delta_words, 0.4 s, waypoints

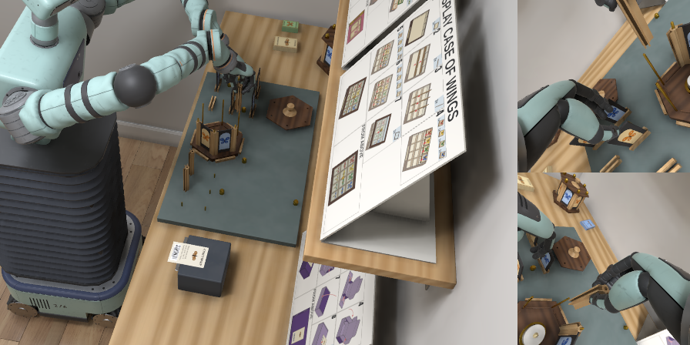R 50 1151 1285, -1 100 3, 97 1 25, 5, tips 13 29 105, 20 47 106, 5 46 105. L 32 1236 1411, 1 100 -1, -97 1 25, 20, tips 12 -23 105, 20 -56 106, 6 -55 106. Base. Camera 2199, 7 76 65, 100 -9 0

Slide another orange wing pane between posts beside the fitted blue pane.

R right 5 down 3 away 11 tipaway 1 ccw 2 close 3t500503499i500498499m500499500 L right 1 down 15 away 15 ccw 5 open 1t500500500i500500500m500500500 B500500500
